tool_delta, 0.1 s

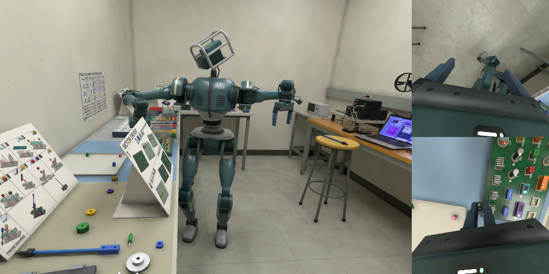R -372 391 1251, -15 94 30, 90 0 45, 13. L 447 276 1255, -1 100 0, -85 -1 -52, 110. Base. Camera 500, 1 29 96, 100 -5 0

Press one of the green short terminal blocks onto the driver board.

R485564500493500516494 B500500500
